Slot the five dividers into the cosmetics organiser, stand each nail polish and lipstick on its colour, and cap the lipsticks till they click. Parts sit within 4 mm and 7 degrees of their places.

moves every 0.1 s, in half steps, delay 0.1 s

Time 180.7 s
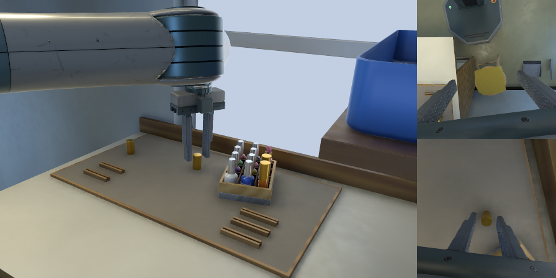C521 R495600460500600500586500550042e492518375 L344529439500600500407500538128e274475486

hold
R496498498500500500460
R498498499500500500460
R498498499500500500462
hold
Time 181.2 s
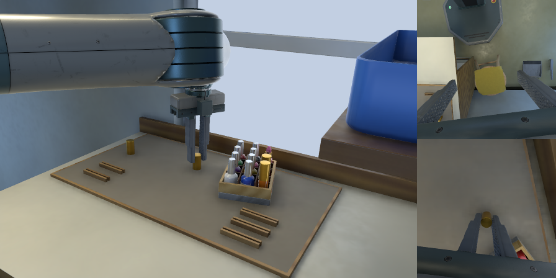C521 R495600460500600500586500550021e492519375 L344529439500600500407500538128e274475486

R498494499
R499476497
R504454495
R521428488
R540412479
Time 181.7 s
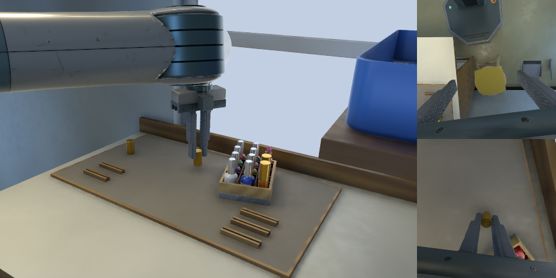C521 R497592459500600500586500550021e492516374 L344529439500600500407500538128e275475486

R562408469
R576416462
R588426456
R592434456
R598442452
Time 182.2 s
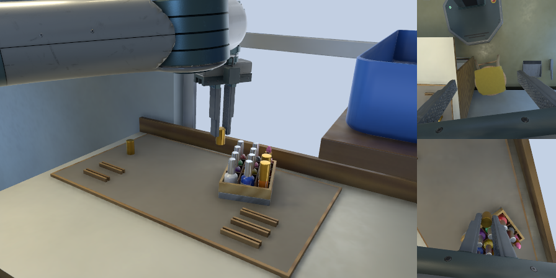C521 R513576451500600500586500550021e493511368 L344529439500600500407500538128e274475486

R601450451
R601472451e497488497
R595496455
R569522468
R538538480
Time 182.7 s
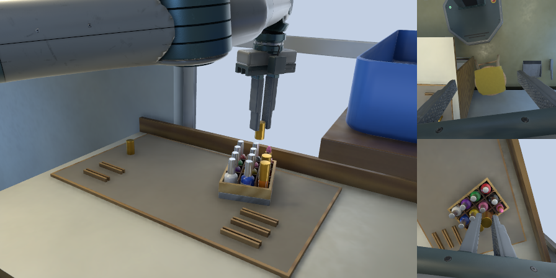C521 R534572442499600500586501550021e493509367 L344529439500600500407500538128e274475486

R513534491
hold
hold
hold
hold
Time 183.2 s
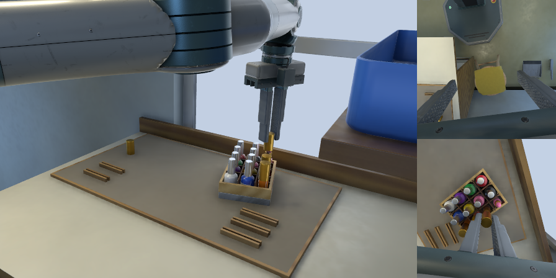C521 R536577441500600500586500550021e493511366 L344529439500600500407500538128e274475486

R497510501
R496522500499500502500
R496532500
R498532499
R498532499
R496530498
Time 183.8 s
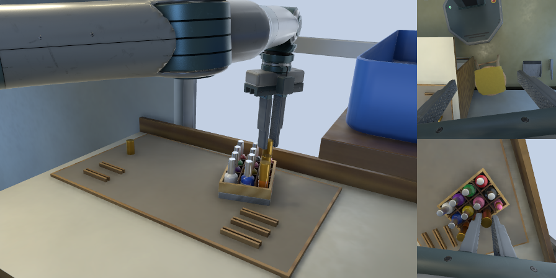C521 R536583441499600499586501550021e494514367 L344529439500600500407500538128e274475486

R496524498
R496520498
R498516499
R498518499
hold
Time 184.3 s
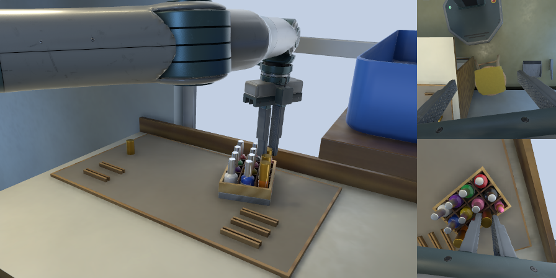C521 R536587441500600500586500550021e494516367 L343529439500600500407500538128e274475486

R499516497
R497506497
R497494497
R497486497
R497478497
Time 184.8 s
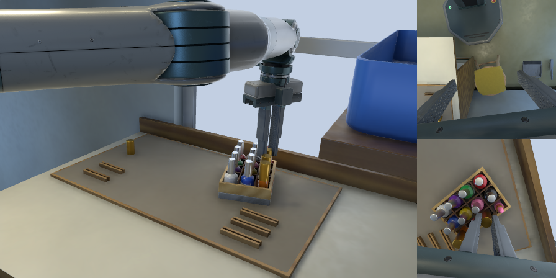C521 R536587441499600500586501550021e494516367 L344530439500600500407500538128e275476486

R496476498
hold
hold
hold
hold
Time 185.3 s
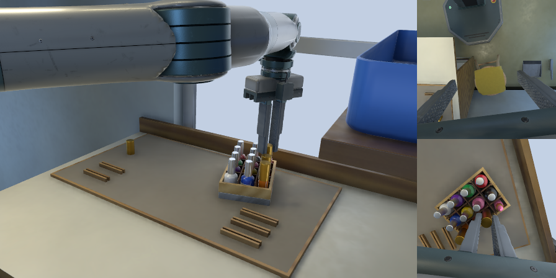C521 R536584441499600500586501550021e494515367 L343529439500600500407500538128e274475486

hold
hold
R497496497
R497496497
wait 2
R496504498
R496510498
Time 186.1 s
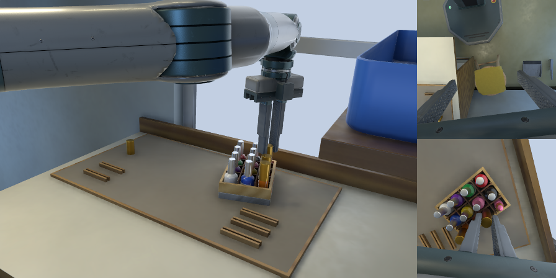C521 R536584441499600500586501550021e494515367 L344529439500600500407500538128e274475486

R496514498
R498512499
hold
R498500499500500500510
R496498498500500500505
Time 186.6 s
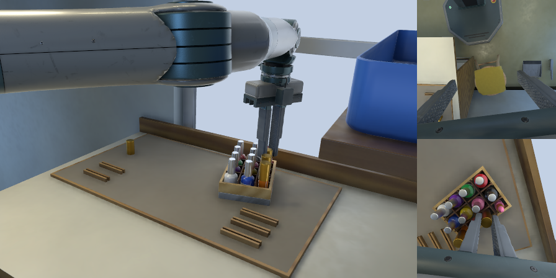C521 R536587441499600500586501550021e494516367 L344529439500600500407500538128e274475486

hold
hold
R498492499
R498474499501500498500
R496450500
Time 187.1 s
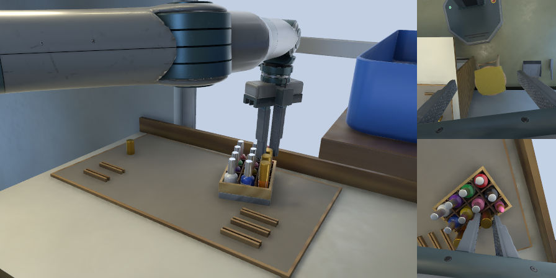C521 R536586441499600500586501550026e494516367 L344529439500600500407500538128e274475486

R480430506
R460424515501500498516
R430444530
R403472540e496482505
R386496547
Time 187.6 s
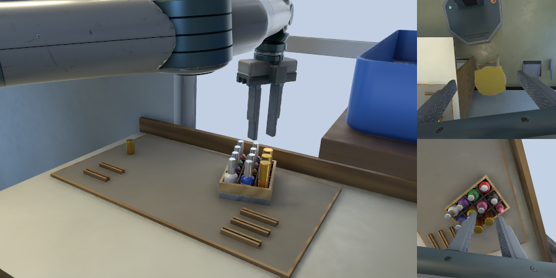C521 R529574444500600500586499550042e493510366 L344529439500600500407500538128e274475486

R383510550
R381516549
R381520549
R381522549
R383524550e487502549
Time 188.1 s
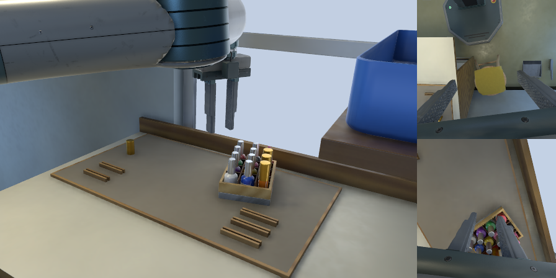C521 R504577455501600500587499550042e492511371 L344529439500600500407500538128e274475486

R383526550
R383524550
R381524549
R381524549
R384526548
